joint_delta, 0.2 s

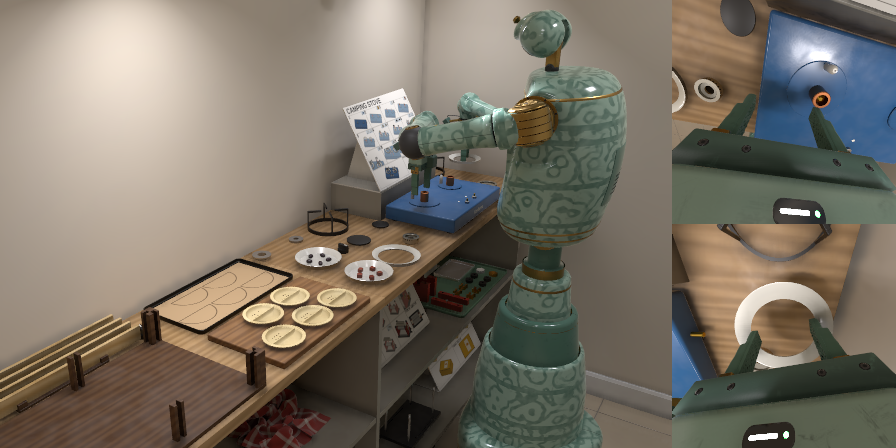R joints 26 48 4 73 89 -129 23, 421 -573 951, 0 0 -100, 14 -99 0, 68. L joints 78 6 -90 87 108 -106 108, 418 -40 985, 1 -1 -100, -13 -99 0, 75. Torso joints 415. Base. Camera -263 2016 1706, 40 -84 -37, -90 -43 0

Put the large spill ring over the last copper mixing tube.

R468527471632624419672503 L501618495615502505496500 B500500500
